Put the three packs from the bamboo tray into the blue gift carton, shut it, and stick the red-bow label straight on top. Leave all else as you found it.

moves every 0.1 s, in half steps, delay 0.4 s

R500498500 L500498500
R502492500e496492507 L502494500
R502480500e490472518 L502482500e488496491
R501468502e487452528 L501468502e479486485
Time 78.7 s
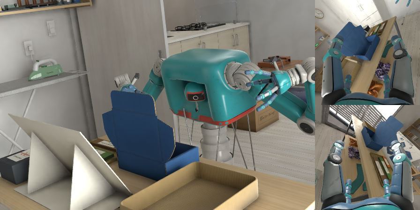C515 R459613701526525407404512476126t500427623i572500623m500572623r428500623e453658793 L575592598403524502500490599126t500573623i573500623m500427623r427500623e639639636

R500458502e487440528 L501456502e481474485
R502448500e484434523 L501446502e485462484
R502446500e486436517 L500446500e489460485
R500448500500500502500e490440516 L500450498e492460490
R500456500e496446516 L500456500e493464496
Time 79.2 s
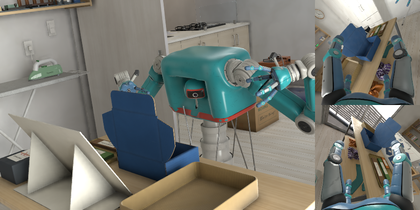C515 R459609701526525407404512476126t500427623i572500623m500572623r428500623e451652796 L575588598403524502500490599126t500573623i573500623m500427623r427500623e636637634

R500456500e497446514 L500454502e491464494
R500458500e499450514 L500458500e493466496
R500458502e499450514 L500458500e492464498
R500458502e499448514 L502458500e493464496
R500458500e496446516 L500458500e493464496
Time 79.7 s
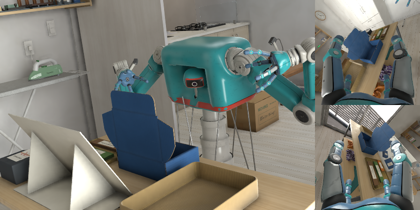C515 R459594701526525407403511476126t500427623i572500623m500572623r428500623e448634801 L575574598403524502500490599126t500573623i573500623m500427623r427500623e633626630

R500462500500500498500e498446516 L500460500e490466498
R500470500e504452519 L500470500e489472504
Re500466518 L500484500e489486502
hold
hold
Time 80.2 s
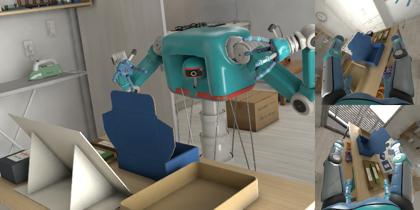C515 R459583701526525407404511476126t500427623i572500623m500572623r428500623e447619805 L575562598403524502500490599126t500573623i573500623m500427623r427500623e631615629

hold
hold
hold
L500496500
L495494503501502502500
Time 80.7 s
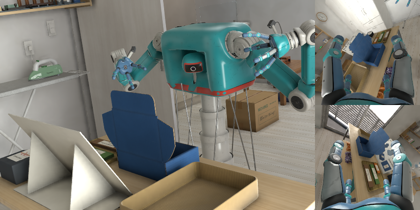C515 R459581701526525407404512476126t500427623i572500623m500572623r428500623e447612808 L574560598403524502500490599126t500573623i573500623m500427623r427500623e629612629

L488490505507504506500
L482484508513508507500e499498498
L474480512518512510500e501496496
L470476515523514514500e498496493
L463470518529518515500e496498491
L460464519537520517500e494496490
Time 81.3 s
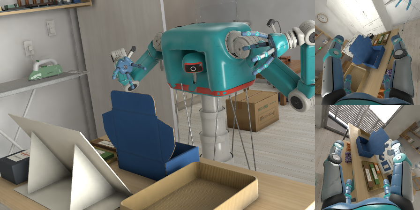C515 R459580701526525407404512476126t500427623i572500623m500572623r428500623e447612808 L573559599402521505502486599126t500573623i573500623m500427623r427500623e629612628

L458460521545524517500e492496490
L458458521554526517500e493494488
L457454516562528517500e493496488
L456452512570532515500e491494487
L454452503578536510500e489492485
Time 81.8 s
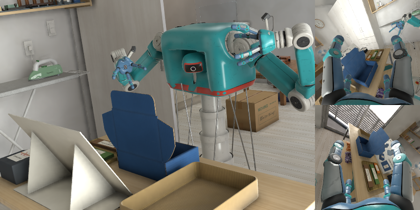C515 R459580701526525407404512476126t500427623i572500623m500572623r428500623e447612808 L564552603403506523519464591126t500573623i573500623m500427623r427500623e628610626

L452456493587536506500e489494485
L449462480596538502500e489496487
L442474466602540496500e489494487
L435490452607540491500e491492486
L426506441610536487500e491492486
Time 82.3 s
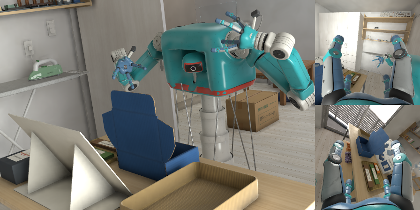C515 R459580701526525407404512476126t500427623i572500623m500572623r428500623e447612808 L551539607414472543547424544126t500573623i573500623m500427623r427500623e626608622

L422514446598526484500e489490485
L420520458584516483500e490486483
L419532468575508481500e490484481
L415550476570504474500e490482481
L413572483568502465500
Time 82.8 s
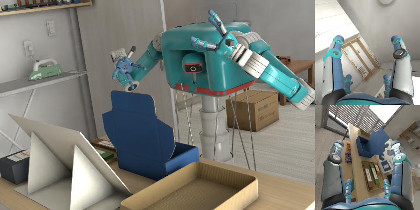C515 R459580701526525407404512476126t500427623i572500623m500572623r428500623e447612808 L532534593425437520538433436126t500573623i573500623m500427623r427500623e623606618

L419586495567502461500
L428586501569504459500e478486478
L435570507570504465500e469488474
L441560515571502470500
L448556520571500470500
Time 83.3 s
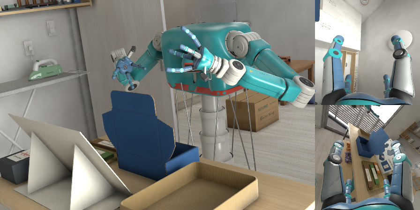C515 R459580701526525407404512476126t500427623i572500623m500572623r428500623e447612808 L508550585411456485523486404126t500573623i573500623m500427623r427500623e619602612

L456556531568498467500e453488474
L466556539562496465500e453484474
L475558543556494464500e454482477
L487558546550492463500e458480480
R502496500 L497552549544492461500
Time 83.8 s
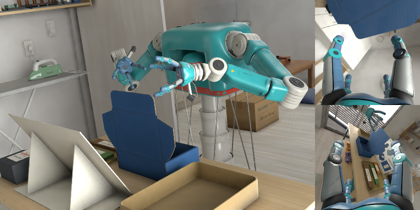C515 R459580701526525407404512476126t500427623i572500623m500572623r428500623e447612808 L491571589404501473525544414126t500573623i573500623m500427623r427500623e609599606

L507548547538490460500
L514544544532488460500
L521540540526486461500
L528532536521486464500e466476488
L532526530514486466500e472476487
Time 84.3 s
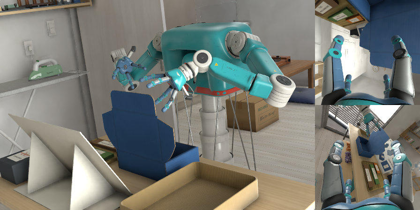C515 R459580701526525407404512476126t500427623i572500623m500572623r428500623e447612808 L486586600412542477547566442126t500573623i573500623m500427623r427500623e596595600

L533520526510486467500e469480491
L532516520507486471500e473482493
L531512516506488475500
L532508514504488476500
L526502510501490480500
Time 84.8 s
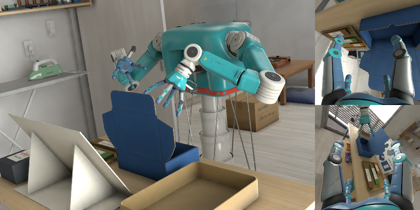C515 R459580700526525407404512476126t500427623i572500623m500572623r428500623e447612808 L494599612439577480578553467126t500573623i573500623m500427623r427500623e586590597

L521500507500492484500
L519500505499494487500
L516500504498496491500
L509498504499498496500
L503498503500498498500
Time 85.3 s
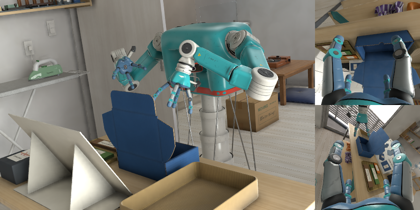C515 R459580701526525407404512476126t500427623i572500623m500572623r428500623e447612808 L502602615460589477591535478126t500573623i573500623m500427623r427500623e580586595

hold
hold
L500496500
hold
hold
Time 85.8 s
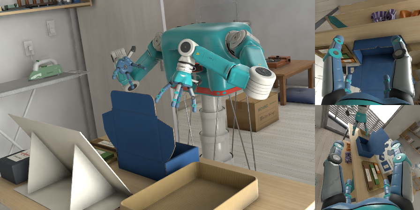C515 R459580701526525407404512476126t500427623i572500623m500572623r428500623e447612808 L505602616466591475593530480126t500573623i573500623m500427623r427500623e578585595

L502494500
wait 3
B498500500
B490500501
B478500501
B465500502
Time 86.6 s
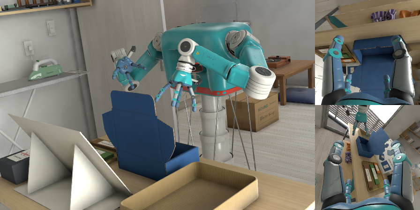C515 R459580701526525407404512476126t500427623i572500623m500572623r428500623e447612808 L505602616466591475593530481126t500573623i573500623m500427623r427500623e578584595

B454500504
B447500505
B442500505
B442500505
B446500505
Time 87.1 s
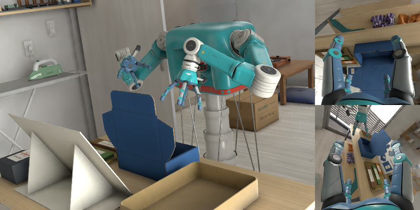C515 R464580704526525407404512476126t500427623i572500623m500572623r428500623e454612813 L510602620466591475594530481126t500573623i573500623m500427623r427500623e586584601

B453500505
B463500505
B476500503
B490500503
B499500509
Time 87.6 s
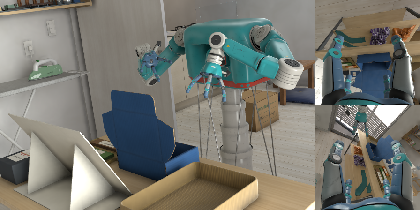C515 R489580722527525407404512475126t500427623i572500623m500572623r428500623e478612830 L536602637466591475594530482126t500573623i573500623m500427623r427500623e612584619

B502500518
B504501529
B506502539
L500498498 B508503548
R499500496 B509504557
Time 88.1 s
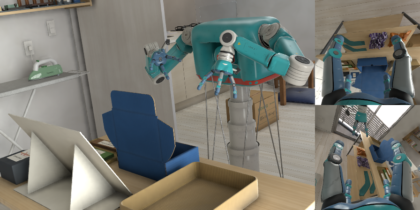C515 R500580729528525407404512474126t500427623i572500623m500572623r428500623e485612835 L548602645466591474594530483126t500573623i573500623m500427623r427500623e623584626

L502498500 B510505563
B510508563
R500498498 B510510563
B510512566
L502498500 B511514564
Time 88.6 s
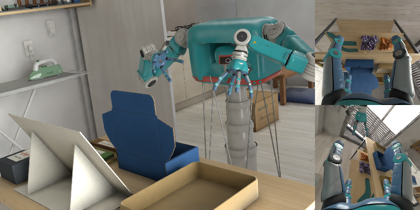C515 R504580712544525414410512457126t500427623i572500623m500572623r428500623e471612814 L566602638472591469595530500126t500573623i573500623m500427623r427500623e642584632

B511516562
B511519552
B510521545
B510523538
B510524532
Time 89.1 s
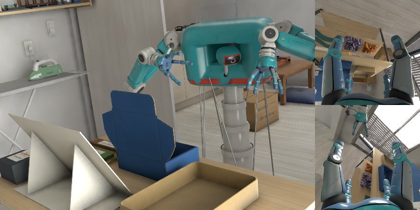C515 R514580689565525428424512436126t500427623i572500623m500572623r428500623e455612775 L594602634480591463592530524126t500573623i573500623m500427623r427500623e672584650

B509525519
L498498500 B507526507
L498496501 B505527499
hold
R499496504
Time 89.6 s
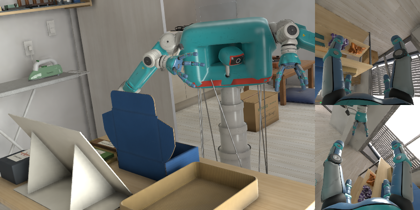C515 R530580669581525447443512419126t500427623i572500623m500572623r428500623e450612742 L621602636490591459583530547126t500573623i573500623m500427623r427500623e690584669

hold
hold
hold
hold
B501500499
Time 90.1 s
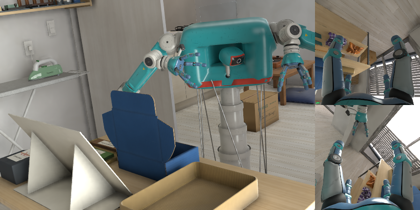C515 R531580667582525448444512418126t500427623i572500623m500572623r428500623e450612739 L622602635491591459582530548126t500573623i573500623m500427623r427500623e690584669

B508500494
B520500484
B532499468
B542497449
R496500501 L494498499 B551496440
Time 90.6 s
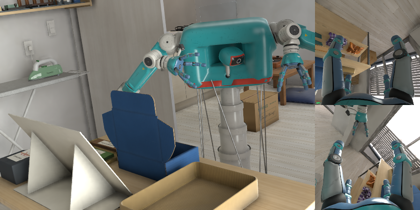C515 R530580667582525448444512418126t500427623i572500623m500572623r428500623e450612739 L622602635491591459583530548126t500573623i573500623m500427623r427500623e690584669

B558493438
B562492436
R498498500 B564491440
B563489451
B559489464
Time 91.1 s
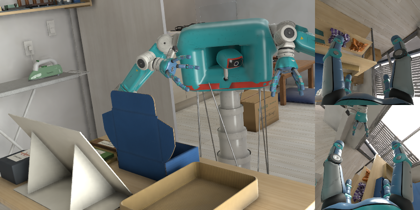C515 R521580656578525442438512422126t500427623i572500623m500572623r428500623e445612733 L610602617488591459586530542126t500573623i573500623m500427623r427500623e678584640

R500498500 B550488477
B540487488
R505494505 L507494506 B530486498
B516485508
hold
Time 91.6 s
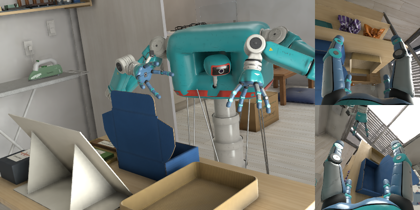C515 R487580638559525423419512442126t500427623i572500623m500572623r428500623e437612734 L562602576478591465594530517126t500573623i573500623m500427623r427500623e638584585

hold
hold
hold
R500498500
hold
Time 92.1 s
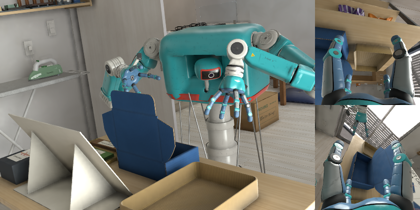C515 R477580630555525420416512446126t500427623i572500623m500572623r428500623e431612728 L548602564476591466595530512126t500573623i573500623m500427623r427500623e624584568

hold
hold
hold
hold
R487508501504494511500t500507500i494500500m500494500r506500500 Lt500493500i493500500m500507500r507500500 B500500500
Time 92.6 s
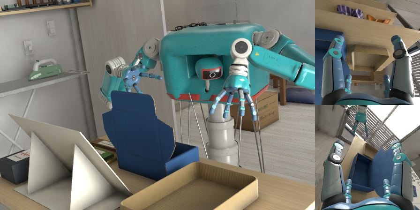C515 R478580629556525421417512445126t500427623i572500623m500572623r428500623e431612726 L550602565476591465595530513126t500573623i573500623m500427623r427500623e626584570

R473520502507488524500t500512500i488500500m500488500r512500500 Lt500488500i488500500m500512500r512500500
R459530498509484533500t500511500i489500500m500489500r511500500 Lt500489500i489500500m500511500r511500500
R454534503511480542500t500509499i490500499m500490499r510500499 Lt500491500i489500500m500511500r511500500
R450536504512478544500t500506500i490500500m500490500r510500500 Lt500494500i489500500m500511500r511500500
R448540502512476544500t500505500i496500500m500496500r504500500 Lt500495500i489500500m500511500r511500500
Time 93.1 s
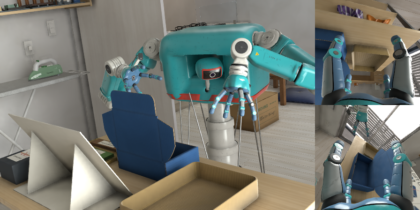C515 R477581629556528422418509444126t500429623i571500623m500571624r429500623e429610726 L550602565476591465595530513126t500571623i571500623m500429623r429500623e626584569

R450540502512478544500t500505500i496500500m500496500r504500500 Lt500495500i489500500m500511500r511500500
R450538502512478546500t500498500i493500500m500493500r507500500 Lt500494500i489500500m500511500r511500500
R449540500514478546500t500510501i476500498m500476498r524500498 Lt500493500i489500500m500511500r511500500
R451540500514480544500t500502500i499500500m500499500r501500500 Lt500492500i489500500m500511500r511500500
R450540502512478546500 Lt500491500i488500500m500512500r512500500
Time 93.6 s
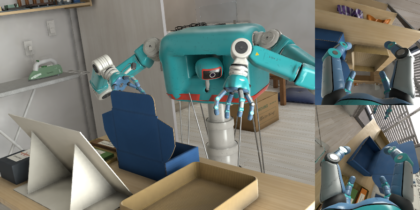C515 R463592630554556437431487429097t500444623i555500623m500555623r445500623e421598725 L550602565476591465595530513095t500556624i553500624m500447624r447500624e626584570

R450540502512478546500i511500500m500511500r489500500 Lt500491500i488500500m500512500r512500500
R452538503512480544500 Lt500489500i489500500m500511500r511500500
R452538503512478544500 Lt500488500i494500500m500506500r506500500
R452540503512478544500 Lt500487499i496500499m500504499r504500499
R452542501512478546500 Lt500496499i492500498m500508498r508500498
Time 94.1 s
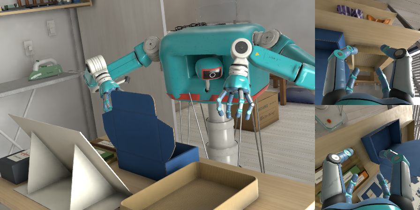C515 R450603630537580453453472416080t500450624i544500623m500544623r456500623e417589720 L550602565476591465595530513072t500547624i539500624m500461624r461500624e626584570

R452540501512480544500 Lt500489496i481500493m500519493r519500493
R456536502511480542500 Lt500498499i497500499m500503499r503500499
R467528502509484531500 Lt500491498i492500497m500508497r508500497
R479518501505490522500 Lt500501502i510500503m500490503r490500503
R492506500502496511500
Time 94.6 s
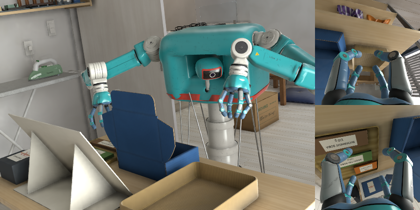C515 R435616631507595468485469406090t500448623i552500623m500552623r448500623e415584716 L550602565476591465595530513043t500530623i527500623m500473623r473500623e626584570

hold
R500498502
hold
hold
hold
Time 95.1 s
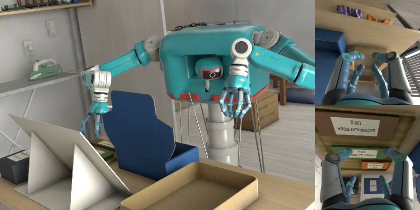C515 R425624631482595475507476403090t500448623i552500623m500552623r448500623e415583713 L550602565476591465595530513032t500524622i522500622m500478622r478500622e626584570

R501496502
R501494502 L501498502
hold
hold
hold
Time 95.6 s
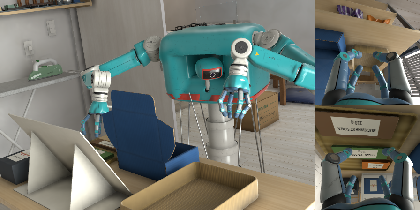C515 R425624631482595475507476403090t500448623i552500623m500552623r448500623e415583713 L550602565476591465595530513038t500525623i526500623m500474623r474500623e626584570

R496504501505500497500
R490514500512500493500
R484524496520500486500
R479532495523500481500
R479536495523500481500
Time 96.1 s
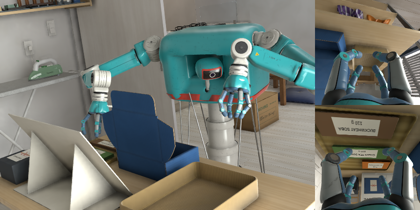C515 R425624631482595475507476403090t500448623i552500623m500552623r448500623e415583714 L550602565476591465595530513038t500525623i526500623m500474623r474500623e626584570

R482536496520500484500
R488530497514500491500
R496526501507500496500
R500524502
R500522502
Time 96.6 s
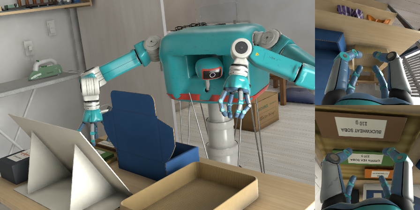C515 R420632630495600493505493400090t500448623i552500623m500552623r448500623e417584706 L550602565476591465595530513038t500525623i526500623m500474623r474500623e626584570

R501516502
R501512502t500505500i496500500m500496500r504500500
R500506500t500513500i488500500m500488500r512500500
Ri488500500m500488500r512500500
R502498500i488500500m500501500r512500500
